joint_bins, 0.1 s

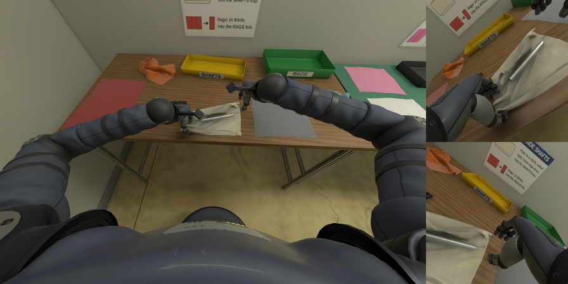R joints 73 40 -78 113 36 -75 73, 577 -95 935, 16 10 -98, 99 5 16, 45, tips 15 17 125, 21 77 126, 4 77 126, -13 77 122, -28 80 109. L joints 54 45 -67 123 33 -82 68, 498 132 870, 1 -5 -100, -100 5 -1, 50, tips 15 -14 125, 21 -77 125, 4 -81 126, -13 -83 122, -28 -86 110. Torso joints 655. Base. Head 3 58. Camera 119 4 1352, 53 3 -85, 5 -100 0

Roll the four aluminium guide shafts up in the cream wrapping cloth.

128 128 128 128 128 128 128 120 128 128 128 128 128 128 128 128 128 128 128 128 128 128 128 130 125 129 122 139 125 124 83 128 126 128 128 131 128 128 131 128 128 131 128 128 130 128 128 128 128 128 128 128
